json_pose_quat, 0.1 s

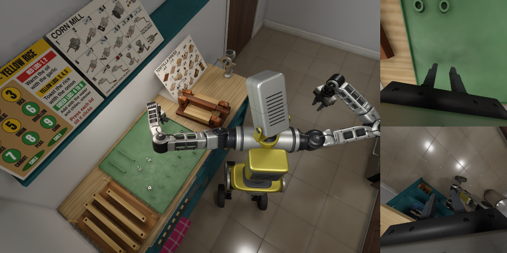R 311 -329 217, 0 1 -100, -91 -42 0, 34. L 251 616 70, 0 0 -100, -75 66 0, 30. Base. Camera -435 245 1279, 49 12 -87, 8 -99 -9
{"right": {"position": [0.311, -0.329, 0.217], "rotation": [0.003, -0.842, 0.539, 0.002], "gripper": 0.034}, "left": {"position": [0.251, 0.616, 0.070], "rotation": [0.002, -0.411, 0.912, 0.000], "gripper": 0.030}, "base": [0.000, 0.000, 0.000]}

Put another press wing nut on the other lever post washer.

{"left": {"position": [0.251, 0.617, 0.070]}, "base": [0.000, 0.000, 0.111]}
